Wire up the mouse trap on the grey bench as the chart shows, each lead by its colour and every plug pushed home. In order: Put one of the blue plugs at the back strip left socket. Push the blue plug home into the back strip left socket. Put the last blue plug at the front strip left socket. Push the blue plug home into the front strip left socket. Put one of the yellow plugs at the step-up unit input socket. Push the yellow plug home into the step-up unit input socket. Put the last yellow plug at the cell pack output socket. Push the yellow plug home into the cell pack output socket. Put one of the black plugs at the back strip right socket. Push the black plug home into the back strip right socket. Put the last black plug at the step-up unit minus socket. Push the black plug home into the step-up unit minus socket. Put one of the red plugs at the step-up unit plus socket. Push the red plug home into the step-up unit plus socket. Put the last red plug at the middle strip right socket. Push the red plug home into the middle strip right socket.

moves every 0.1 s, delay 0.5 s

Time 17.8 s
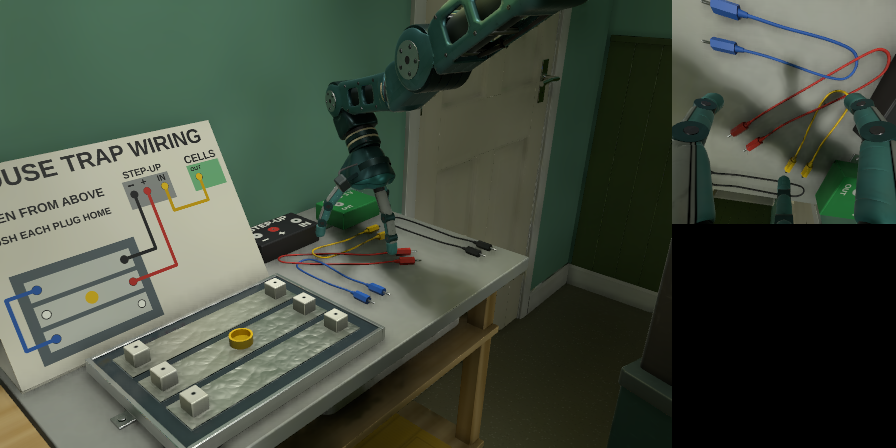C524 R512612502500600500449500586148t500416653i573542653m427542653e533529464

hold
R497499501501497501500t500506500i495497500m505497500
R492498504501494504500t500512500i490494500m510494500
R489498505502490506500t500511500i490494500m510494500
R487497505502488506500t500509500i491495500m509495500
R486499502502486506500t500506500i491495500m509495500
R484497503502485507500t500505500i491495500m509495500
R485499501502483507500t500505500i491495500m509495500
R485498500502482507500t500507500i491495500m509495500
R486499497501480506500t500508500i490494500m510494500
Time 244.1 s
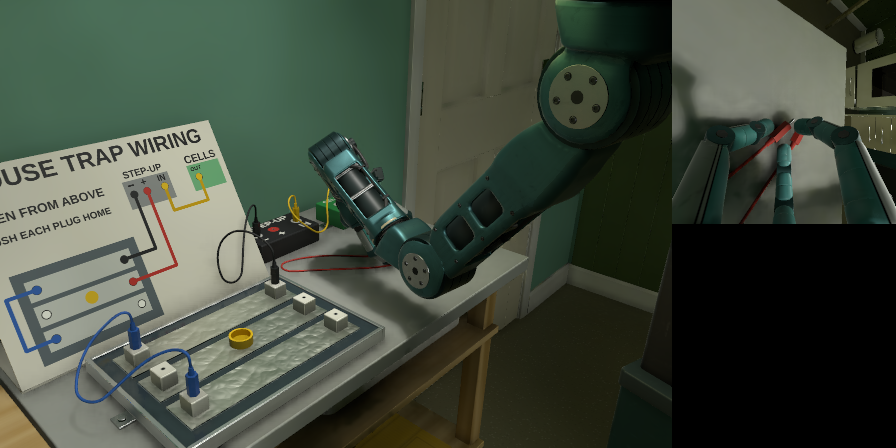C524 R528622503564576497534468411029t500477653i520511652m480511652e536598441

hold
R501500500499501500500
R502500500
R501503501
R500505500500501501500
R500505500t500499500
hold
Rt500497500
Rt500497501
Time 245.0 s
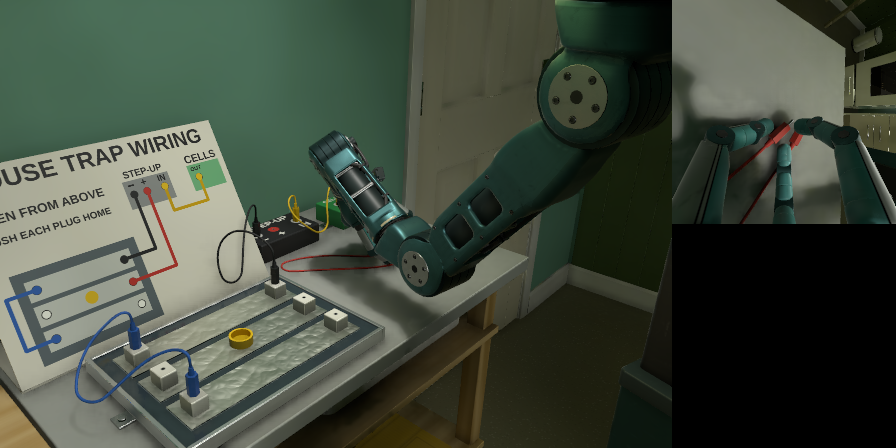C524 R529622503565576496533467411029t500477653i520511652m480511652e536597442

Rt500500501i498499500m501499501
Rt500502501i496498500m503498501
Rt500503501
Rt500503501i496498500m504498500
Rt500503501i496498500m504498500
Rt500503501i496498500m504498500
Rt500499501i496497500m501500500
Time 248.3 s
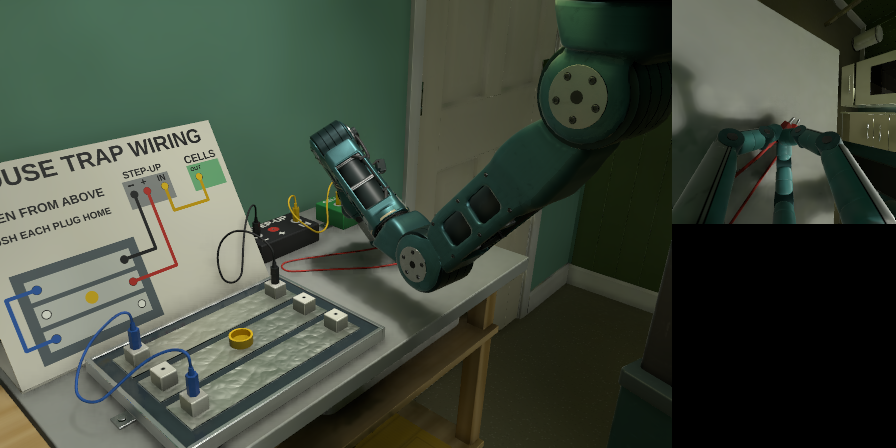C524 R529617503564577495532468411000t500489650i501501646m490506651e535596443

Rm521484483
Rm521484483
Rm521484483
R499498500m521484483
R495489502500499501500m521484483
R488479503499497503500m521484483
R479477506495491510500m521484483
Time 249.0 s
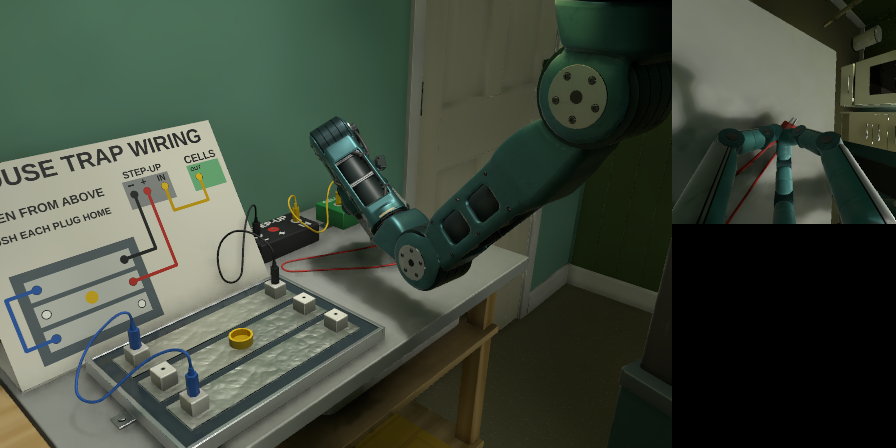C524 R529617503564577495532468411000t500489650i501501646m490506651e535596444

R472482507492485516500m521484483
R469487509491484521500t499518490i487493490m522483482
R469490509491485524500t499520488i485491487m525482478
R469492509491487525500t499523486i482490485m528480475
R470494509491489526500t499524485i481489483m529480473
R470495510491491527500m529480473
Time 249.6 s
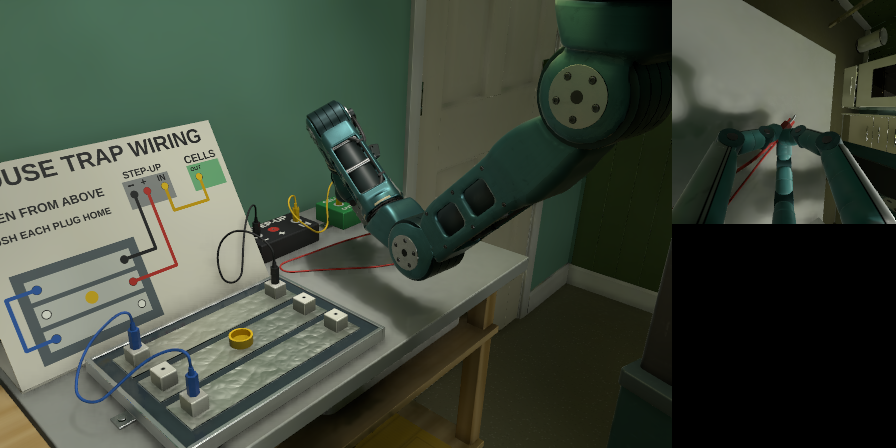C524 R524610504559580497539467414000t500489650i501501646m490506651e532592447

R470494510491492528500m529480473
R470495509491494528500m529480473
R471495509491496529500m529480473
R471496509491498529500m529480473
R472497509491500529500m529480473
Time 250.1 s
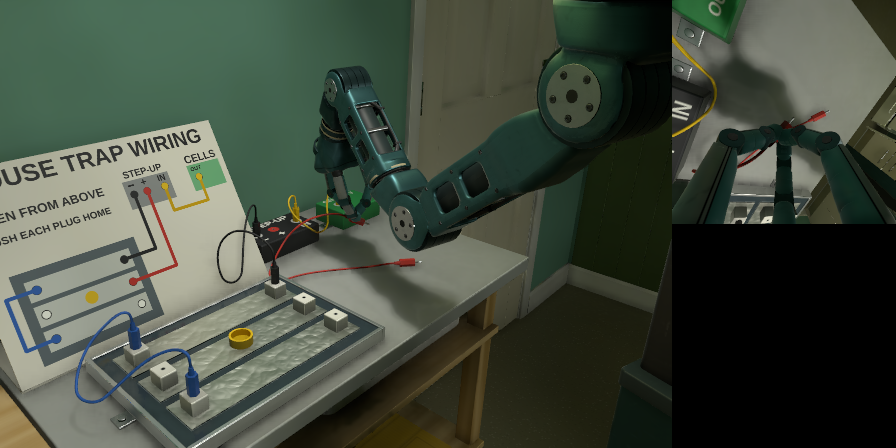C524 R506606508525597493571477433000t500489650i501500646m490506651e533586456

R472498509491501529500m529480473
R473500509491503528500m529480473
R474503508491504527500m529480473
R477508507491504524500m529480473
R483514506494504518500m529480473
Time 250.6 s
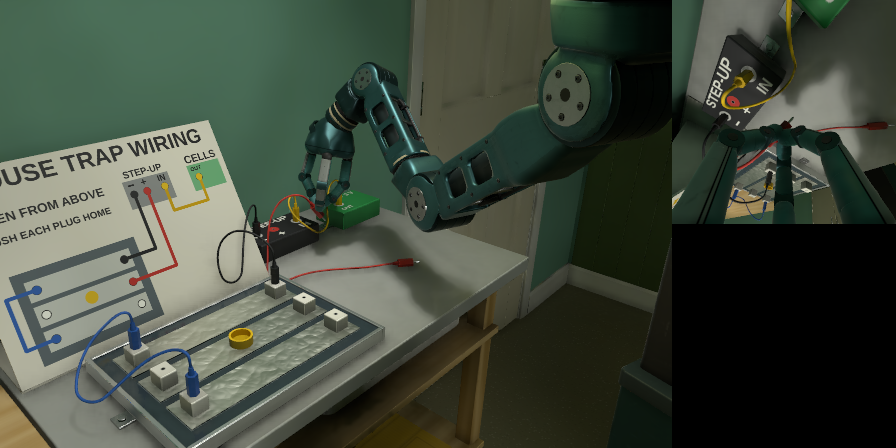C524 R490603512479595477582505443000t500490650i501500646m490506651e540582463

R489518504496503511500m529480473
R495514501t499521487i484491486m527481476
Rt500516491i489494492m522488485
hold
hold
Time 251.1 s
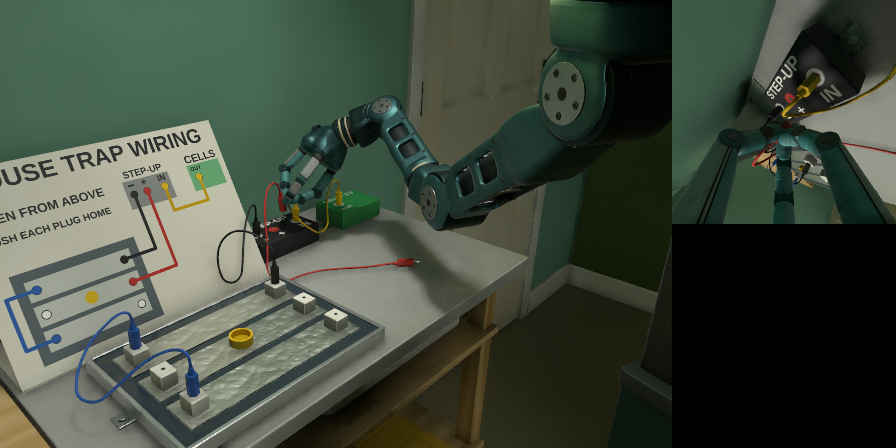C524 R474602515438570464572531438000t500490650i501500646m490506651e545583465

hold
Rt500511494i495497496m515491490
Rt500510495i496498497m514492491
hold
hold
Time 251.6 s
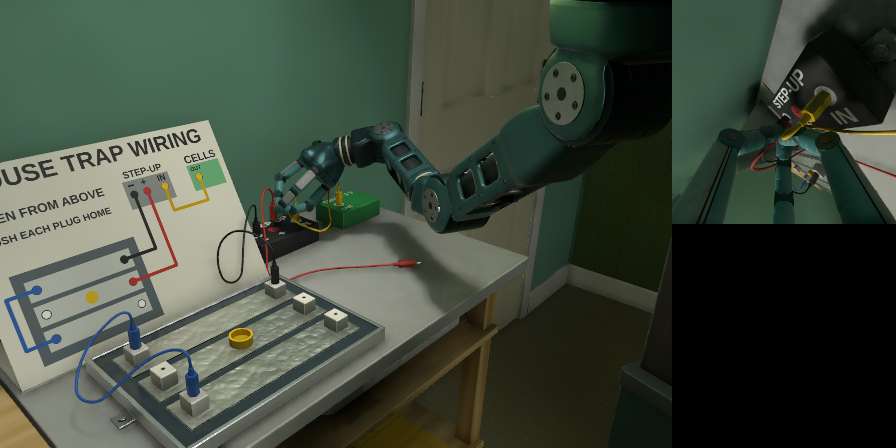C524 R471607516431562463567535435000t500489651i501500646m490506651e546584464

R499503501
R499505502
R499505501
R500504501
R500504500
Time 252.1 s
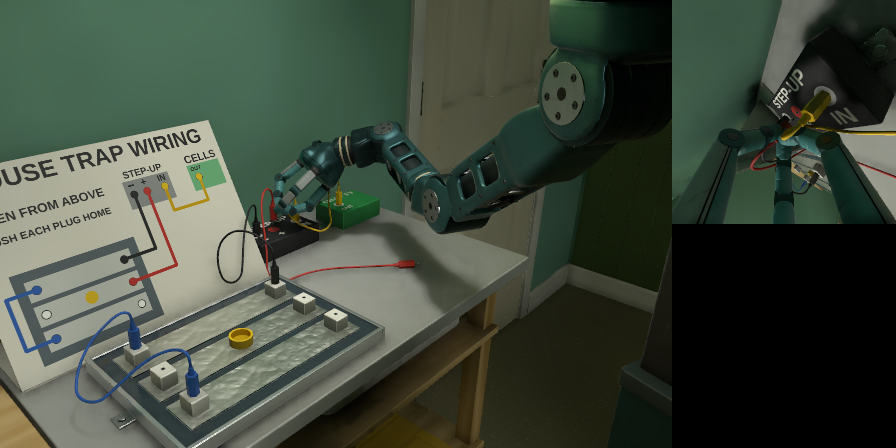C524 R471607516431562463567535435000t500489651i501501646m490506651e546584464

R500504500
R500504499
R500504499
Rt500512494i494496496m516491490
Rt500514492i491495494m519489487
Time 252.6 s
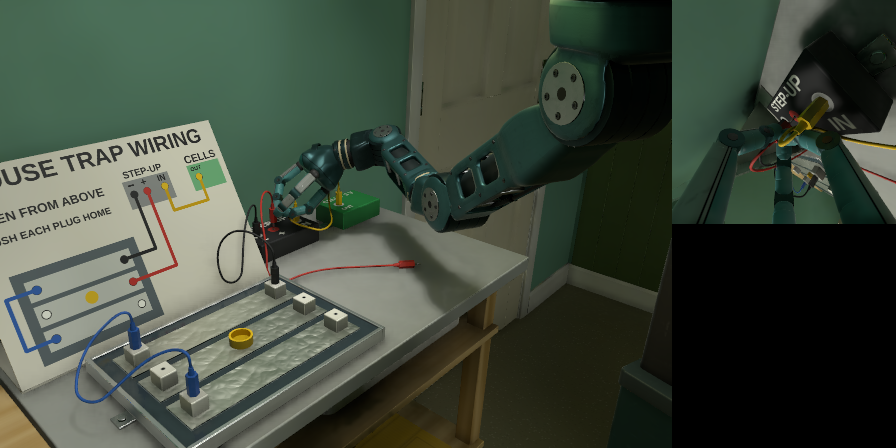C524 R471609516431562463567535435000t500489651i501501646m490506651e545583464

Rt500517490i488493491m522487484
Rt500519489i486492489m525486481
Rt500522486i482490484m529483476
R499505500t500523485i481489483m530483475
R499508500
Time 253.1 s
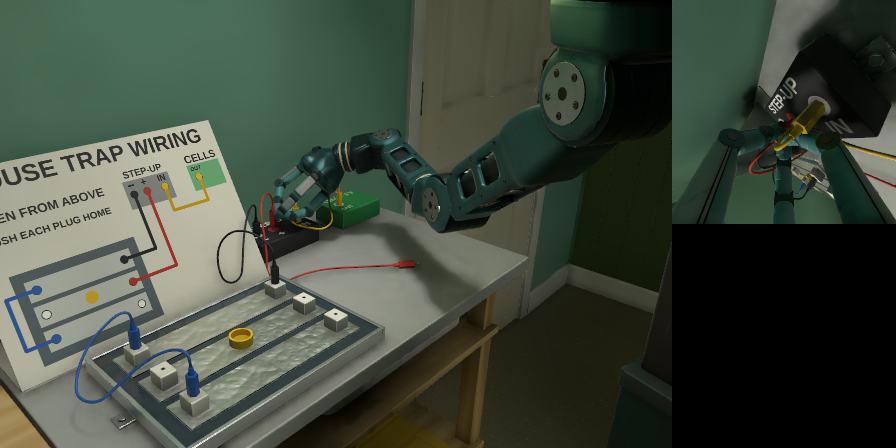C524 R471610516431562463567535435000t500489651i501501646m490506652e545583464

R500508501
hold
hold
hold
R499501500t500521487i484491486m528484478
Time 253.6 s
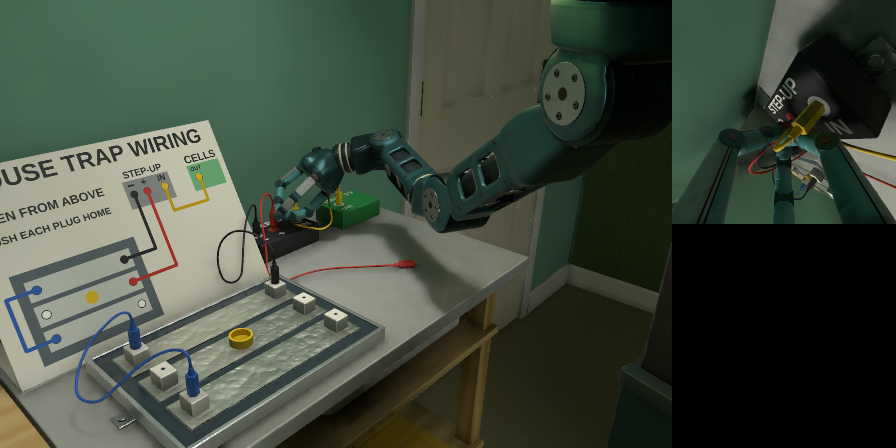C524 R471611516431562463567535435000t500489651i500500646m490506652e545583464

R499499500t500509494i497498496m515492489
R499498500t500495500i512507504m498501498
R499497500501500499500t500490502i518510507m492505501
R498496499504500493500t500489502i520511507m491505501
R497496498507501486500t500492502i517510505m492505502
R496496498509501482500t500498501i513508504m497502501
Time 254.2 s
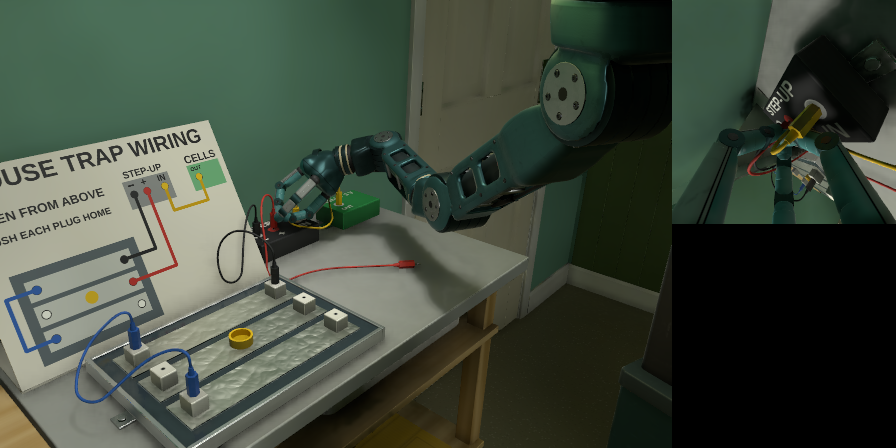C524 R471611516431562463567535434000t500489651i500500646m490506652e545583464

R496497498509501481500
R496497498509501481500t500501500
R496498498509501481500i502501500
R495498498509500481500i498499500
R495498498509500481500i494497499
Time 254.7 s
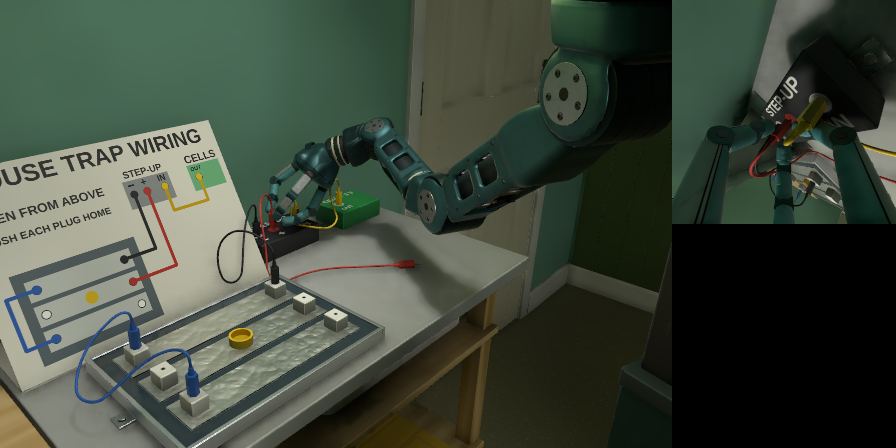C524 R471610516440573468571531436028t500478653i520511652m481511652e544584463

R495499497509501481500i494496498
R495500497509501481500i495497498
R495500498509501481500
R495501498508501482500
R497500498506500489500
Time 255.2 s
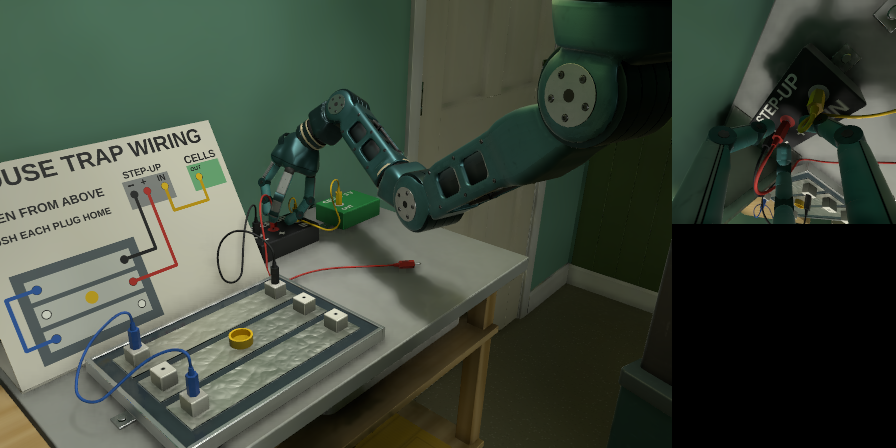C524 R469610515468593483578516440031t500479653i525514654m481511653e534581461

hold
hold
hold
hold
Rt500503500i498499500m503498500
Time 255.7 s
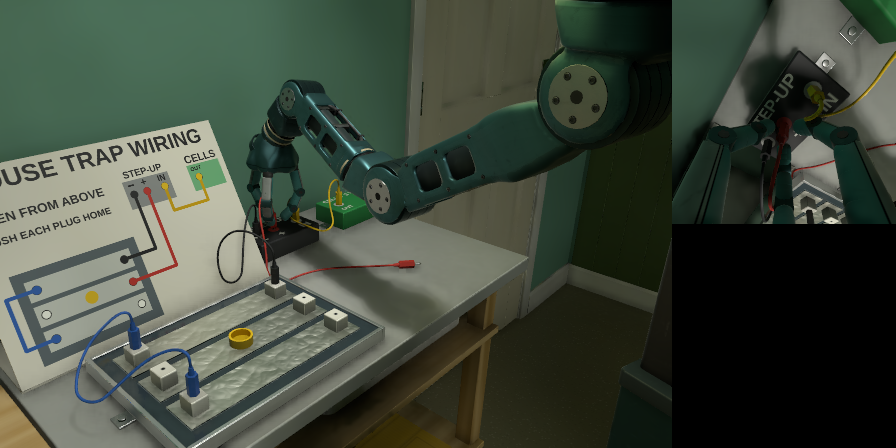C524 R468610514499600499580500440027t500479653i519511652m481511653e523576457

Rt500506500i496498500m505497500
R500500501i496498500
R500500501t500506500i496498500m505497500
Rt500506500i496498500m505497500
Rt500506500i496498500m505497500
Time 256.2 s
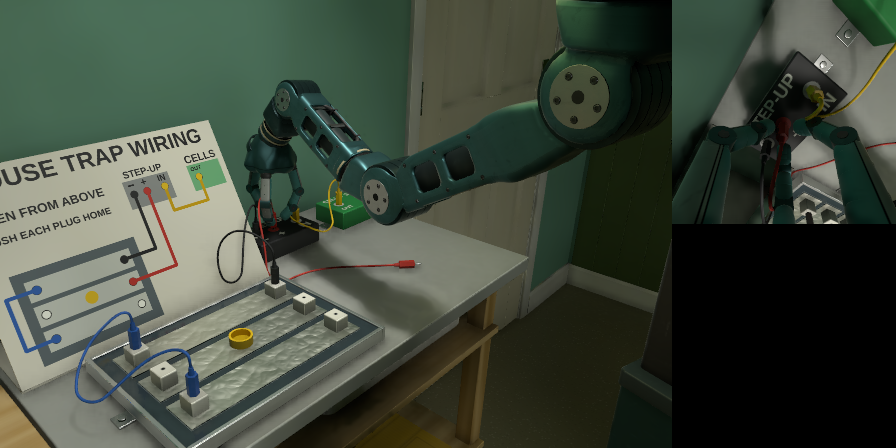C524 R468610514500600500580501440027t500479653i519511652m481511653e522576457

Rt500501500i496498500m503498500
Rt500500499i498499500m501500499
R500501500t500513493i487492492m515491491
Rt500523487i475486482m527485481
Rt500523487i474485481m528484480
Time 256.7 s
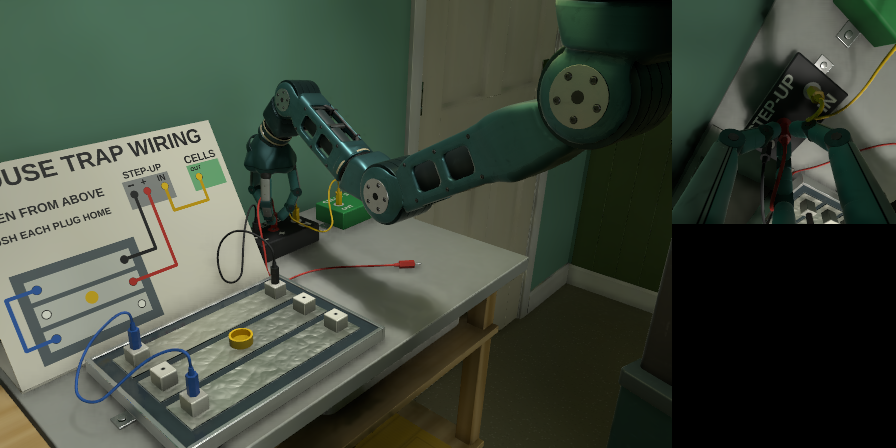C524 R468610515499600500580501440012t500487653i513508652m488507653e522576457

Rt500521488i477487483m525485482
hold
hold
hold
hold
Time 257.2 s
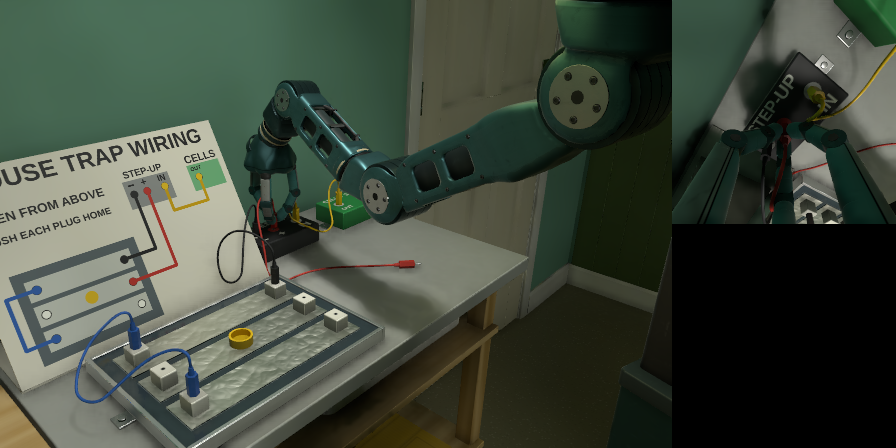C524 R468610515499600500580501440007t500489652i511506652m489506653e522576457

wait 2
R500500500
R500501500
R500504500
R500507500
R501510499499500499500t500522487i476486482m527485480
R501512499t500524485i473484479m529483477
R501514500t500526483i470483476m532482474
R501515499t500528482i469482474m533481472
R501514499
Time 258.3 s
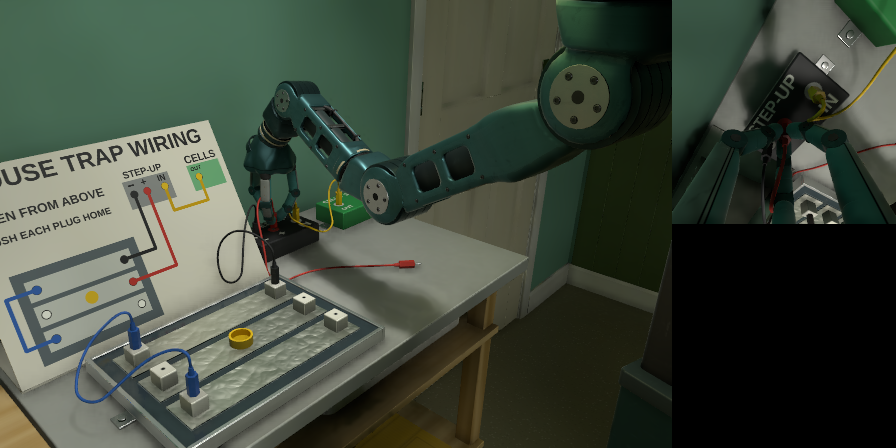C524 R467610515499600501580501440007t500490652i511506652m489506652e522576457

hold
R501506500
R500501500
R500501500
hold
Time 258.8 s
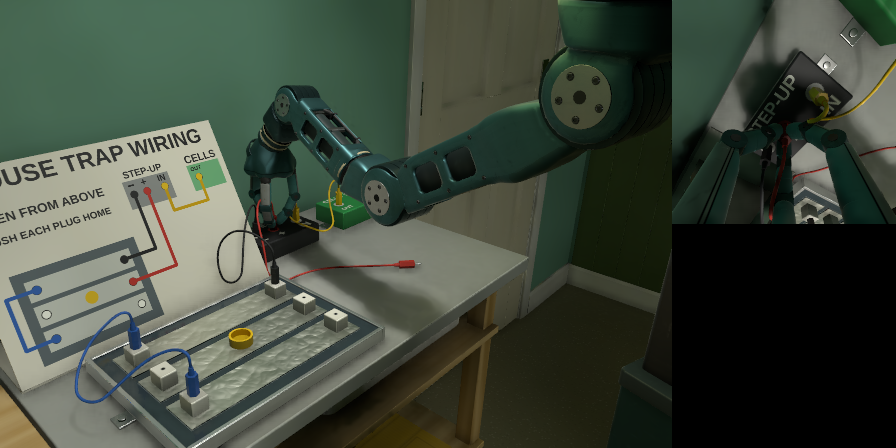C524 R467612515499600501580501440006t500490652i510506651m490506652e522576456

hold
R501500500t500524485i472484478m530483476
R501499500t500510493i486492490m515491489
Rt500493499i503502499m497502498
R500497500t500487500i510506501m490506500
R500492500t500487501i511506502m489506501
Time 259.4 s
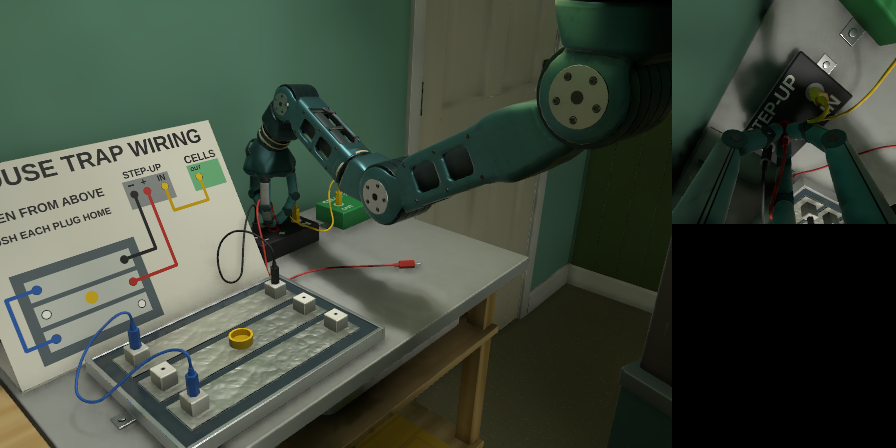C524 R467612515500600500580500440006t500490652i510506651m490506652e522576457

R500485500
R500475500t500498501i503502501m497502501
R500465500t500501500
R500460500i499500500m501499500
R500462500
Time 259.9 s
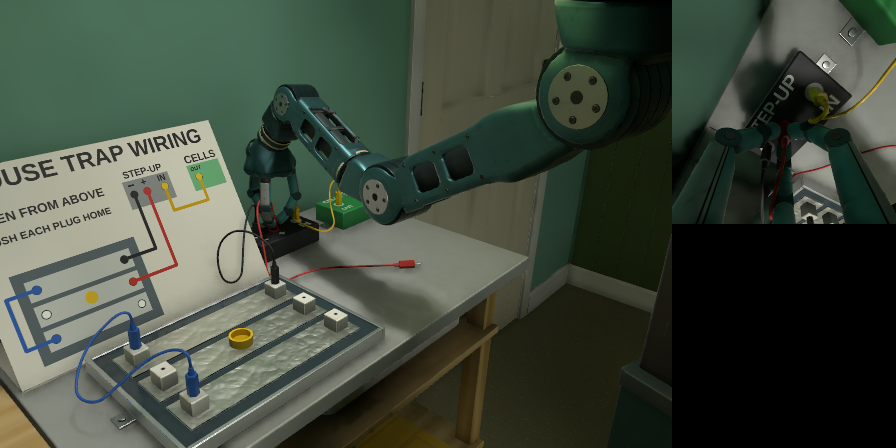C524 R468612515500600500580500440015t500484651i513508651m487508651e522576457

R500476500
R500491500
hold
hold
hold
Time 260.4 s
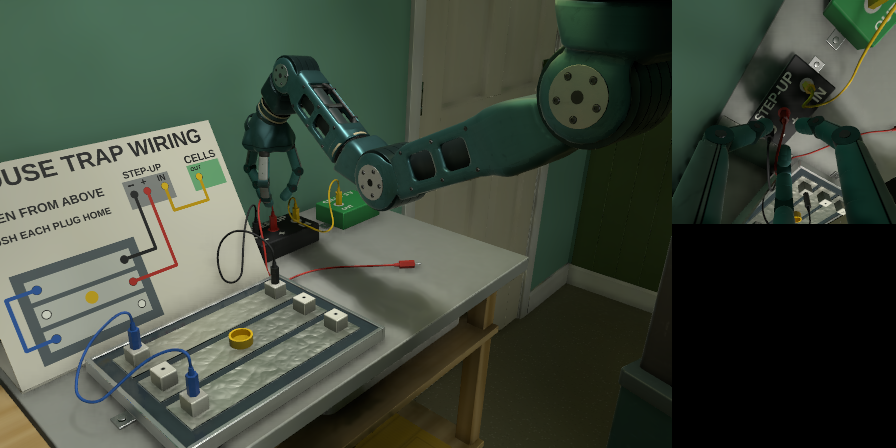C524 R468598515500600500580500440032t500476652i521512653m479512653e520570459

R500496500e500497500
R500488500e500489500
R500480500e500481500
R500474500e499476500
R500475500e499477500
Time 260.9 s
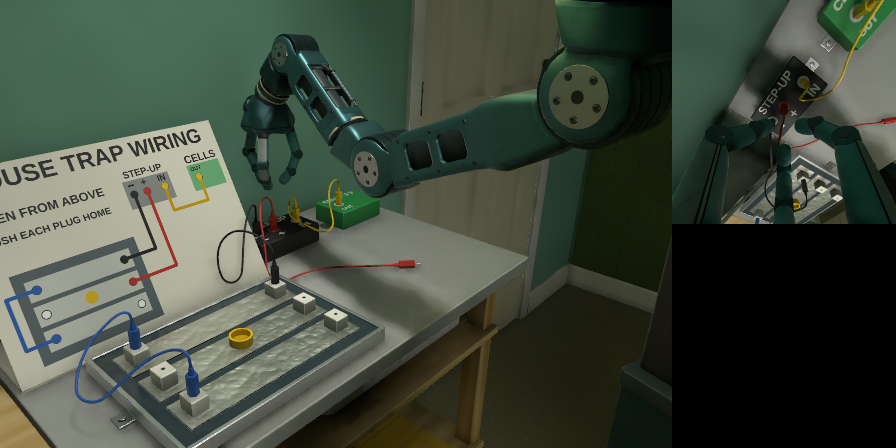C524 R468592515500600500580500440030t500477652i520512653m480512653e519567461

R500477500e500479500
R500481500e500481499
R500481500e500481499
R500480500e500481499
R500481500e500482499
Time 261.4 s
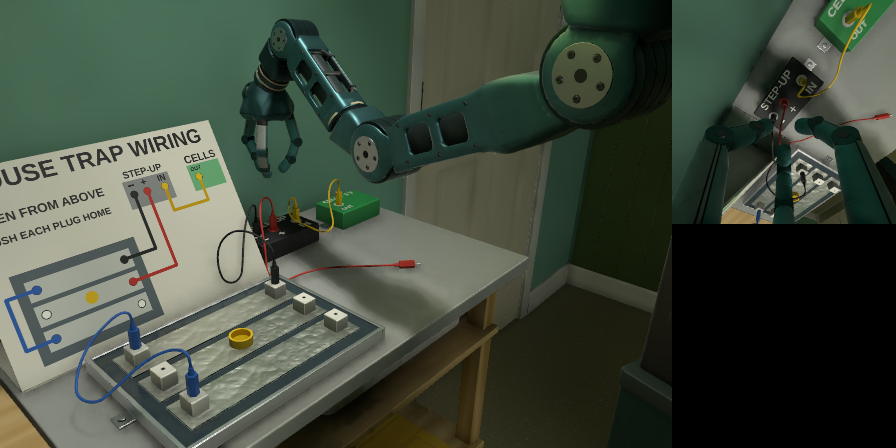C524 R468584515500600500580500440030t500477652i520512653m480512653e518560461

R500484500e501484499
R500491500e502488498
hold
hold
hold
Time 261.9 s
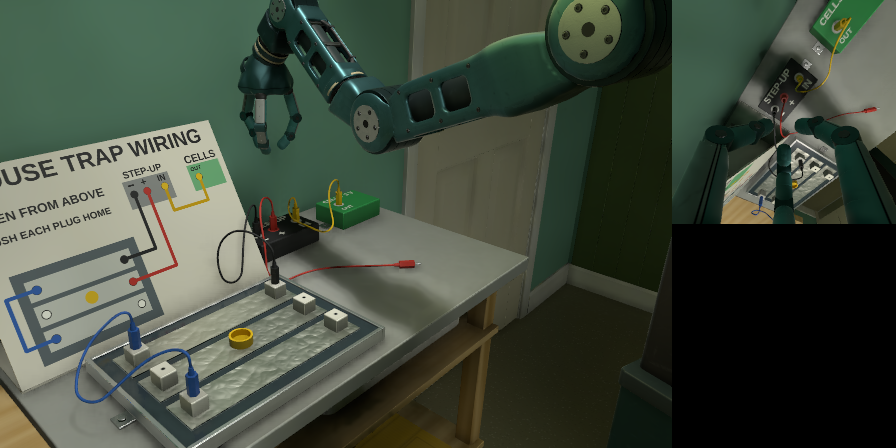C524 R467573515500600500580500440030t500477652i520512653m480512653e518549461

R500499500
hold
R507504497501501498500
R518512493502502495500
R532523487503504490500
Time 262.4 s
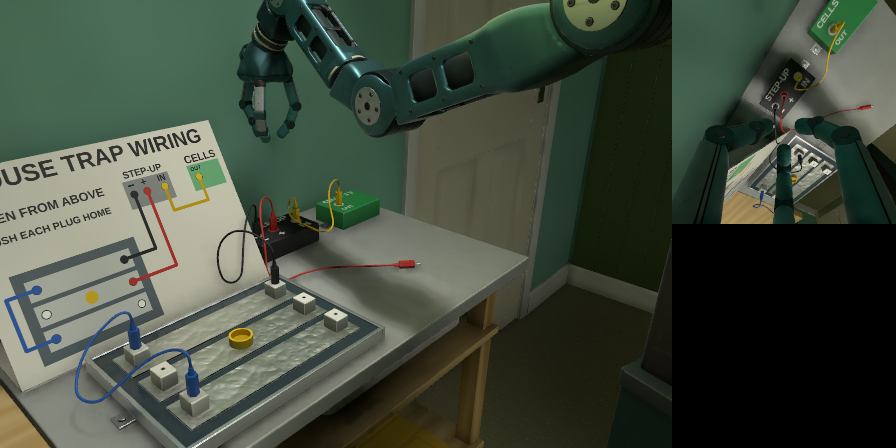C524 R467569515500600500580500440030t500477652i520512653m480512653e518544461

R543530483504506486500
R549534480504506483500
R550536480504506482500
R550536480504506482500
R551536480504507482500
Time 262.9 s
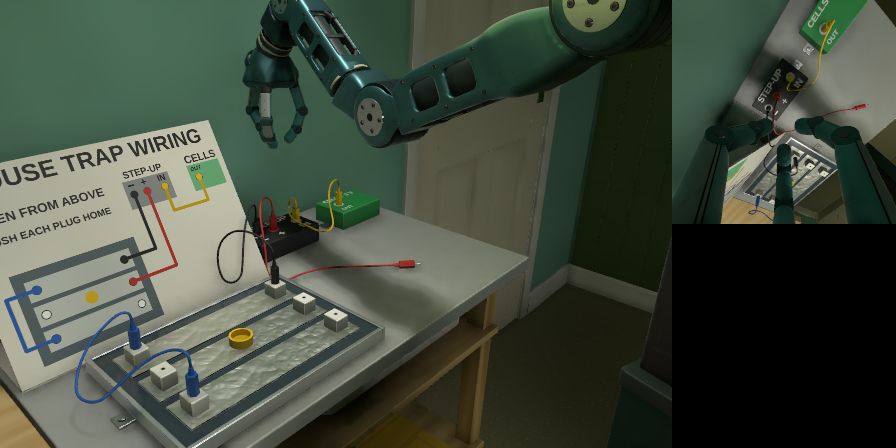C524 R472572513505600502579497438030t500477652i520512653m480512653e519548459

R551537480503507482500
R551537480503506482500
R547537482504506482500
R542536484504506484500
R532534487503504487500
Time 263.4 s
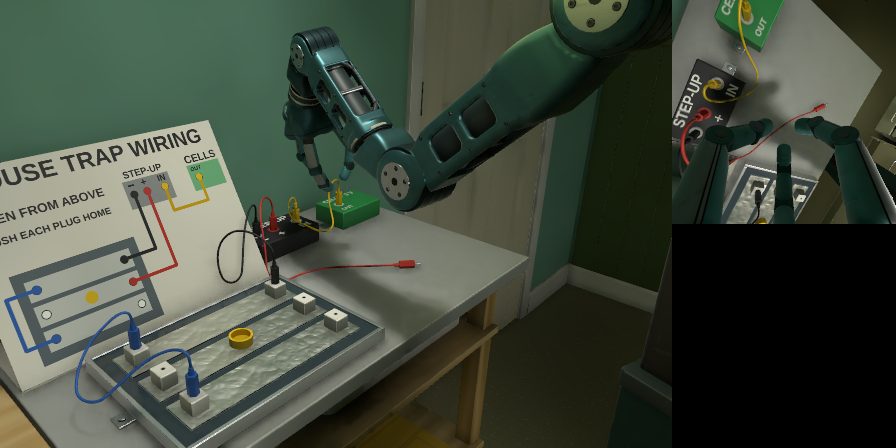C524 R499590504533594508568482429030t500477652i520512653m480512653e528567447

R520530492501502492500
R508521497
R503510499
hold
R500500500501500500500
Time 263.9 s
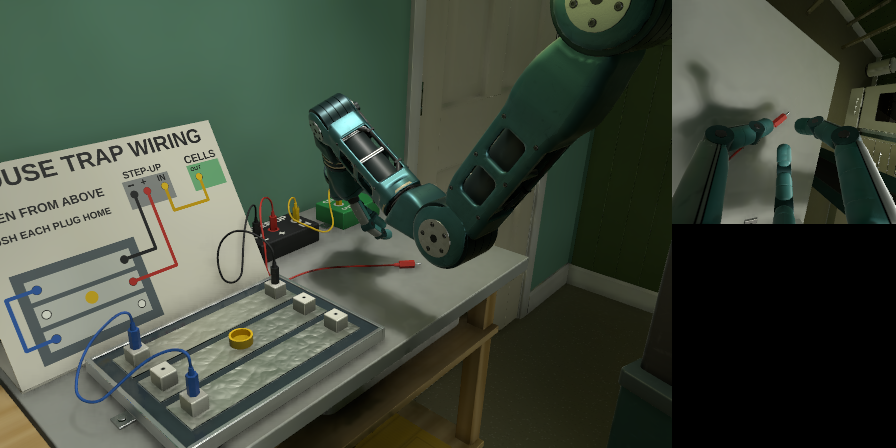C524 R524608495560580509553470421030t500477652i520512653m480512653e539581433

hold
hold
hold
R504507500499501500500
R508514500499502499500
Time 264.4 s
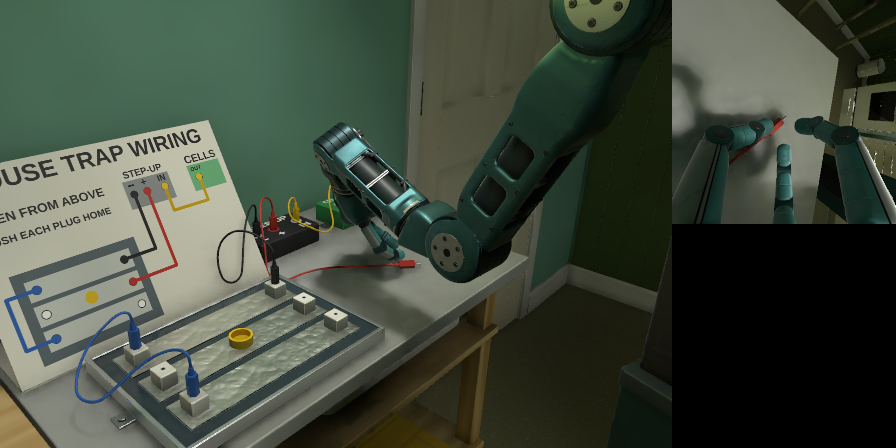C524 R528615494564577509550468420030t500477652i520512653m480512653e543584428

R507517500
R503515501
R500511500
R500508500
hold
hold
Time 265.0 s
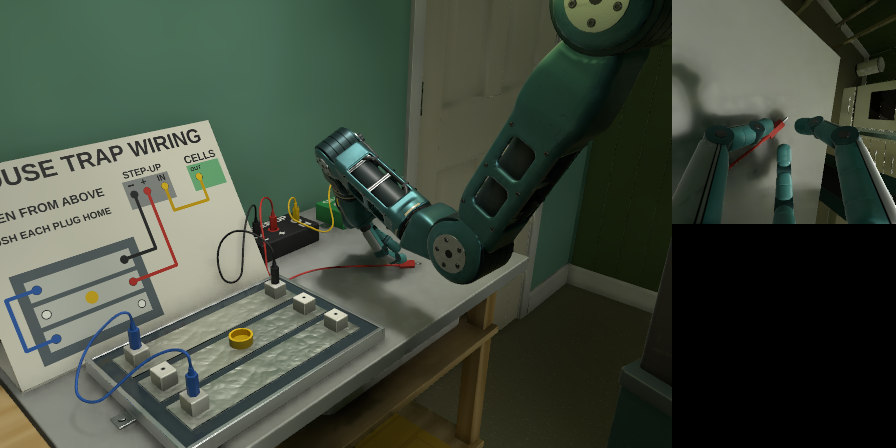C524 R529618494564576508549467419030t500477652i520512653m480512653e544585428

Rt500501501i497498500m502499500
Rt500503501i495497500m504498500
Rt500503501
Rt500503501i495497500m504498501
Rt500504501i495497500m504498501
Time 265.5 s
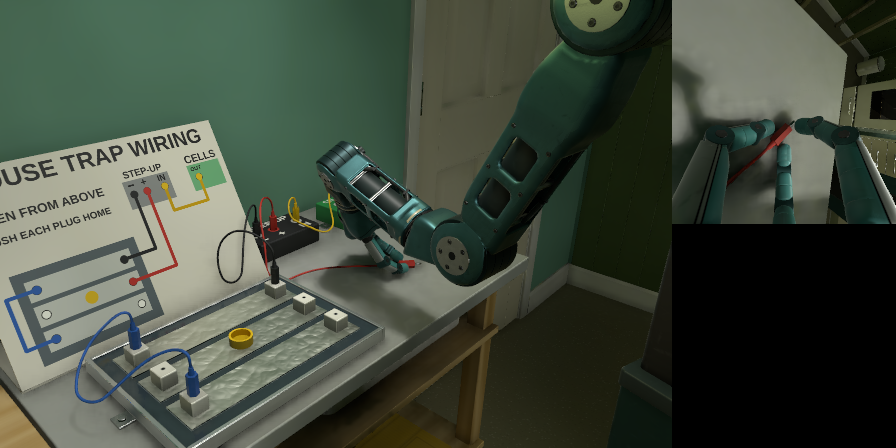C524 R530623495565576508548468419029t500478652i520512653m480511652e545585428

Rt500504501i495497500m504498500
Rt500499500m501499499
Rt500509495i488493492m513492492
Rt500519488i477487482m525485482
Rt500525484i472484475m532482475
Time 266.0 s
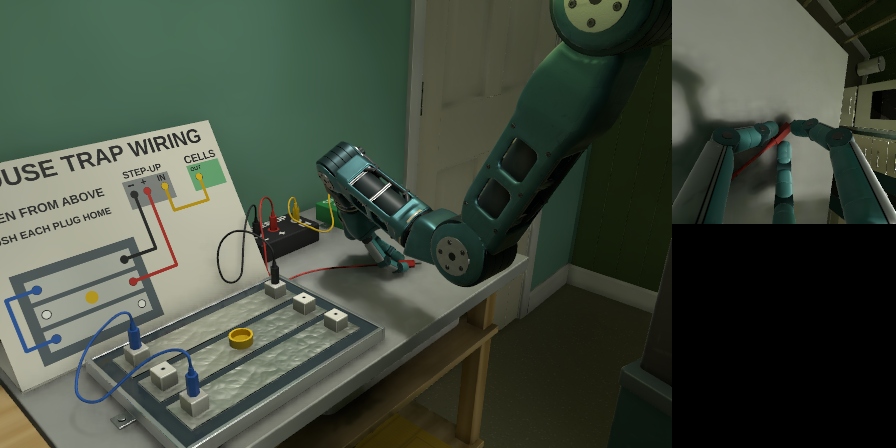C524 R530623495564576508549468419017t500484652i515509653m485509653e545585427

Rt500519488i484490487m524486482
Ri487493491m525485481
R500503500t500519489m526484480
R500504500t500520488i486492490m527484478
Rt500520487m528483477
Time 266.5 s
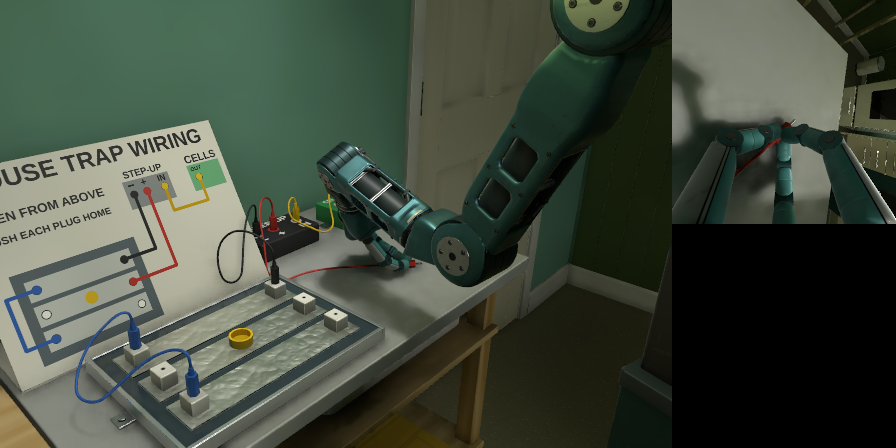C524 R530623494565576508548467419001t500489650i502501646m489506651e545585427

Rt500521487i485491489m528483476
R500505500t500522486m529482475
Rm529482475
Rm529482475
R500501500m529481475
R500497499i485491490m529481475
R500493500i486492490m529481474
R500489500t499519488i484491486m526482477
R500486500t499514492i490494492m520486484
R500485500m520486484
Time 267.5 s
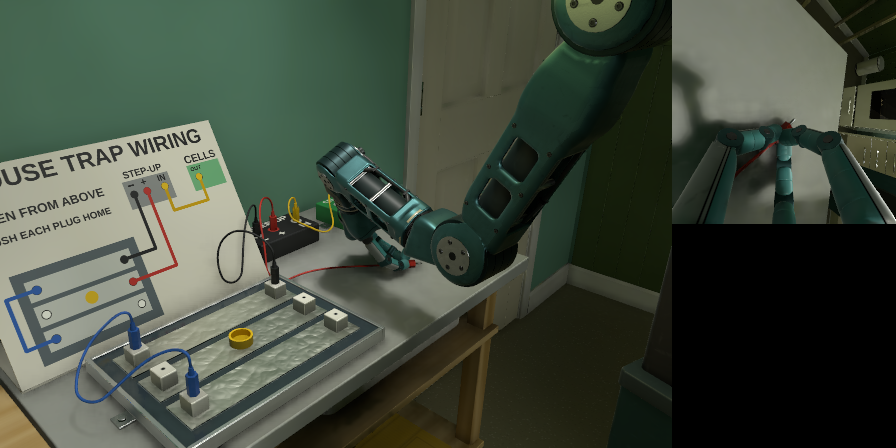C524 R530623494565576508548467419000t500489650i501501645m490506651e545585428

R500490500m520486484
R500496500m520485484
Rm520485484
Rm520485484
R499498499m520485484
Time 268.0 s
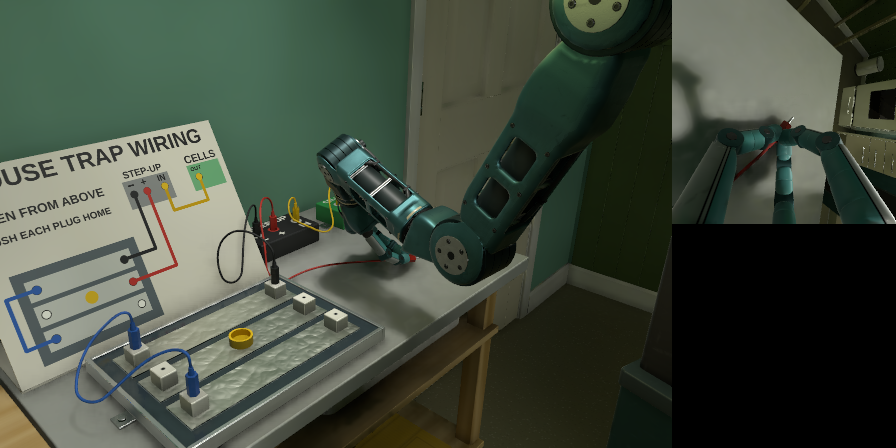C524 R530619494564576508549467419000t500489650i501500646m490506651e545585428

R496488496499500501500m520485484
R492478492497498504500m520485484
R486477486492495510500m520485484
R481482480486492516500t499516491i488493491m522485482
R479487477483490520500t499518489i485492488m524483479
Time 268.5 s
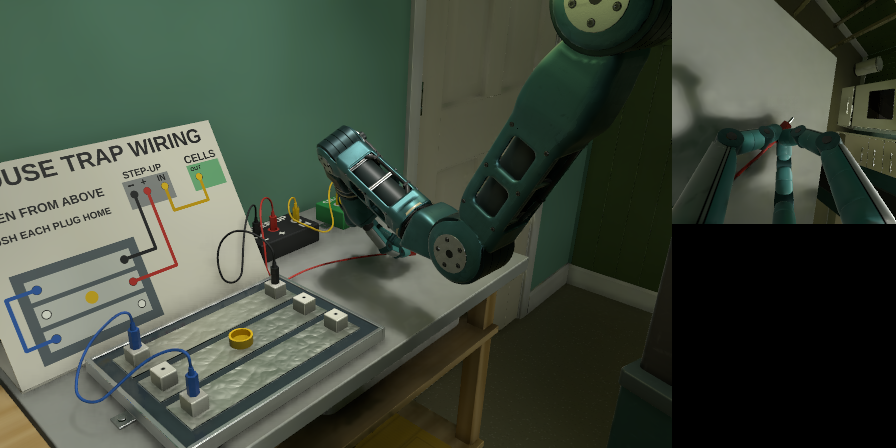C524 R530617494565576508549467419000t500489650i501500646m490506651e544585428

R479490477482490522500t499520487i483490485m527482476
R479492478482490522500t499521486i482489483m528481474
R479492478483490522500t499522486i481489483m529481473
R479493477484490523500m529481474
R478494476484491524500m529480474
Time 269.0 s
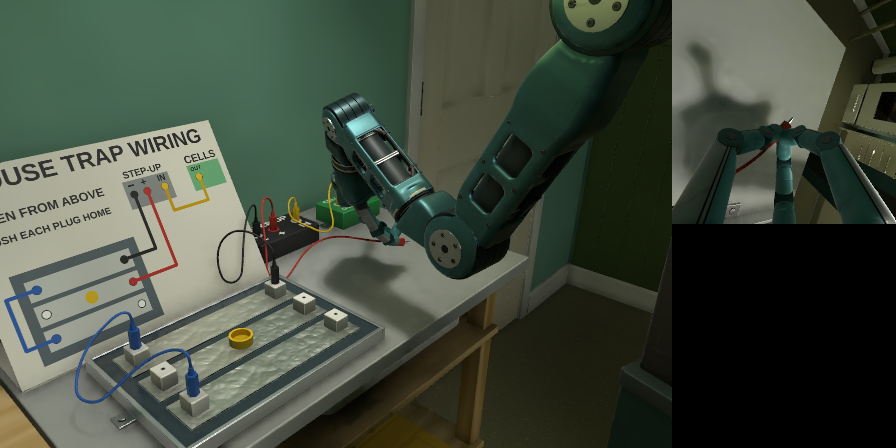C524 R523608487551586501561465428000t500489650i501500646m490506651e543584430

R478495476483491524500m529480474
R478494477484491524500m529480474
R479495477485491524500m529480474
R478495477485491525500m529480474
R478496477485491525500m529480474
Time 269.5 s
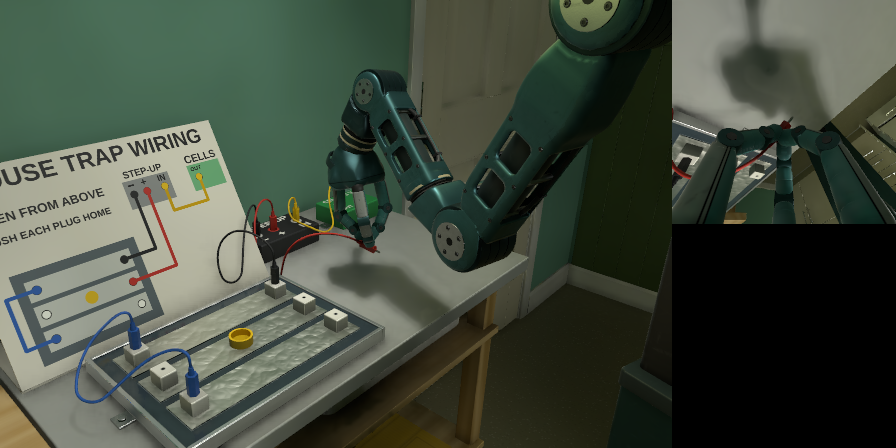C524 R511604474517597480584475452000t500489650i501500646m490506651e546583433

R478498477486492525500m529480474
R479502478487493524500m529480474
R481505480489493522500m529480473
R486512486492495516500m529480473
R491517491495497510500t499519489i484491487m527482477
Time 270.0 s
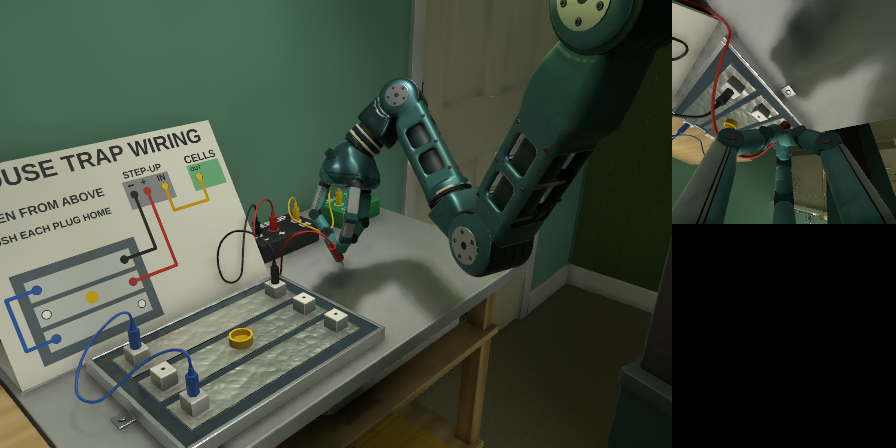C524 R499601461483587454596503471000t500489650i501500646m490506651e552585433

R496513496t500514493i489494492m521485483
R499505498499500501500m521485483
Rm521485483
Rm521484483
Rm521484483
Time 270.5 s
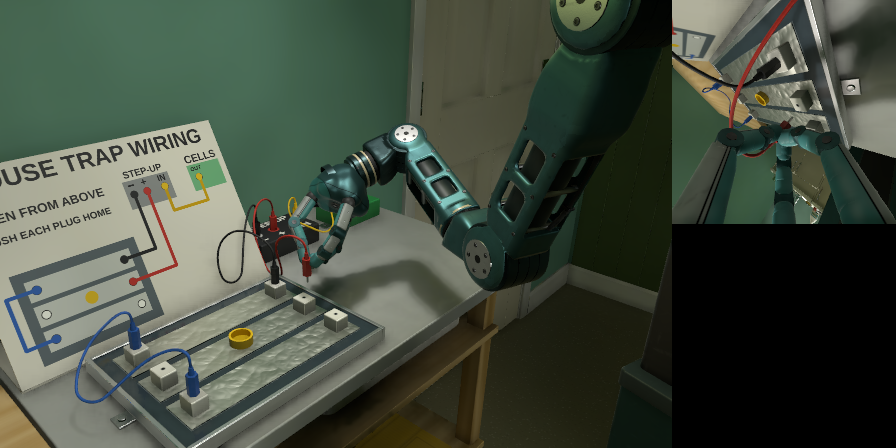C524 R490603451463567435593531479000t500489650i501500646m490506651e556587428

Rm521484483
Rm521484483
Rm521484483
Rm521484483
Rm521484483
R500501500m521484483
R499503501m521484483
R499506501m521484483
R499506501m521484483
R500505500m521484483
R500504500m521484483
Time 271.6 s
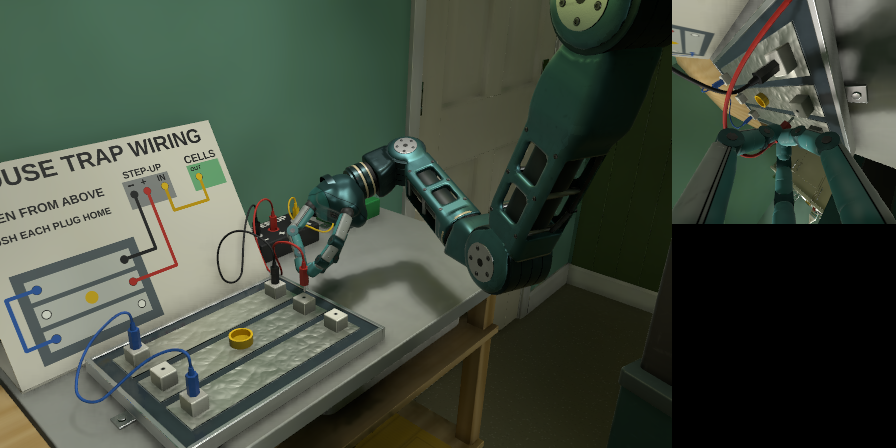C524 R489605450462565434592533479000t500489650i501500646m490506651e556588426

R500504500m521484483
R500504500m521484483
Rm521484483
R500502500m521484483
Rt500517490i486492489m524482479
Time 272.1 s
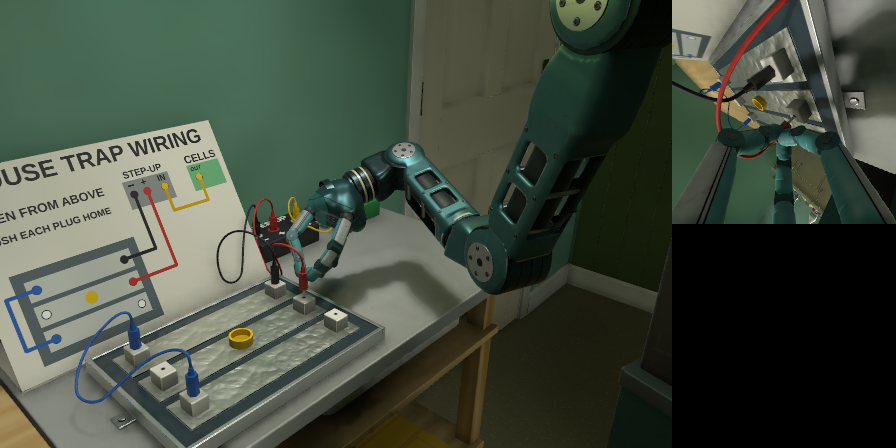C524 R489608450462565434592533479000t500489650i501500646m490506651e556588426

Rt500520488i484491486m527481476
Rt500522486i481489483m529480472
R500502500m529480472
R500504500m529480472
R500507500m529480472
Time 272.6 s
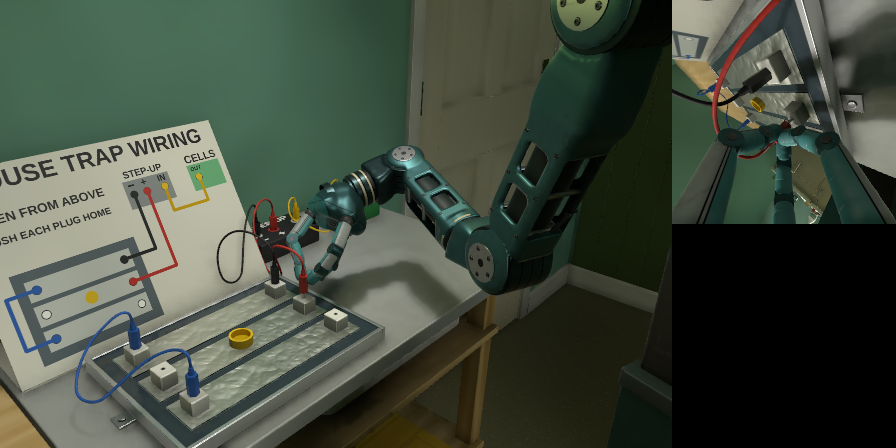C524 R489609450462565434592533479000t500489650i501500646m490506651e556588426

R500507500m529480473
Rm529480472
Rm529480473
Rm529480473
Rt500516491i486492488m523484481
R499500500t500506497i495497496m509494494
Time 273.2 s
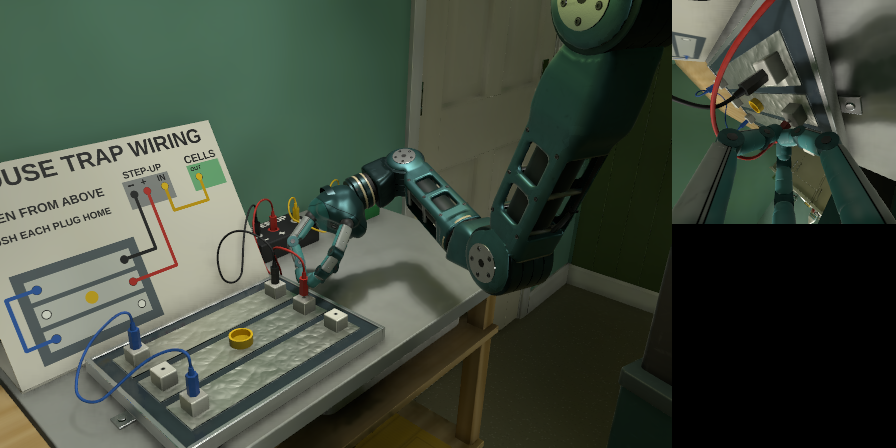C524 R489610450462565434592533479000t500489650i500500646m490506651e556588426

R499498500t500499500i501500500m499500500
R499497499t500499500i501501500m499501500
R500496499501500499500t500499500i502501500m498501500
R499495498508500495500t500498499i502501500
R498495497516501490500t500495500i507504502m495503500
R497495495520501488500t500494501i511507504m495503500
R497496495520501487500t500494502i512507505m495503501
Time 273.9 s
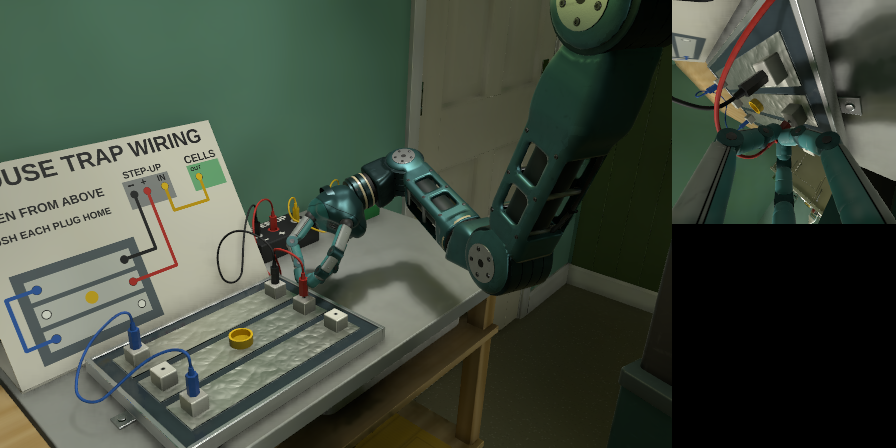C524 R489610450462565434592533479001t500488651i501501646m489506652e556588426

R496498495520501487500i510505504
R496499495520501487500
R497499495520501487500i504502501
R497499495520501487500i502501501
R497500495520501487500
